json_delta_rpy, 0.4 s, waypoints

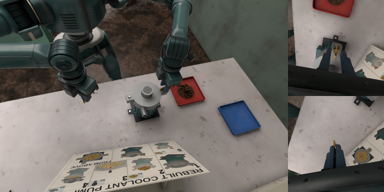R 430 -176 195, 1 -1 -100, 92 39 0, 3. L 553 103 170, 0 0 -100, 92 -38 0, 24. Base. Camera 756 -215 705, -35 36 -86, 62 78 7

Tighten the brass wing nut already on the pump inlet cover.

{"right": {"position": {"x": 31.3, "y": 63.1, "z": 0.7}, "rotation": {"roll": 0.1, "pitch": 0.0, "yaw": -0.2}, "grip": 0.00}, "left": {"position": {"x": 0.0, "y": 35.9, "z": 45.2}, "rotation": {"roll": 0.0, "pitch": -0.1, "yaw": 0.0}, "grip": 0.57}, "base": {"forward": 0.0, "left": -0.3, "turn_left": 0.0}}
